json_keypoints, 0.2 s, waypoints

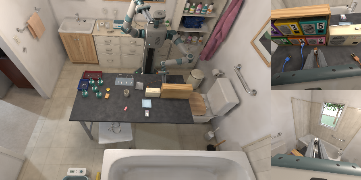R 633 -158 905, 81 47 -34, 50 -86 0, 17. L 679 122 90, 71 11 -70, 16 -99 0, 17. Base. Camera 1900 -315 1592, -59 3 -81, 0 100 4
{"right": {"points": [535.5, -214.7, 946.0, 623.4, -141.9, 904.7, 642.2, -174.0, 904.7]}, "left": {"points": [594.6, 108.1, 173.9, 682.5, 103.5, 90.3, 676.5, 140.2, 90.2]}, "base": [0.0, 0.0, 0.000]}

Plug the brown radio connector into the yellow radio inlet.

{"right": {"points": [535.5, -214.1, 946.2, 627.7, -148.8, 904.8, 637.8, -166.0, 904.8]}, "left": {"points": [603.8, 158.0, 208.2, 690.3, 155.3, 124.5, 688.6, 175.3, 124.4]}, "base": [-0.1, -0.2, 0.000]}
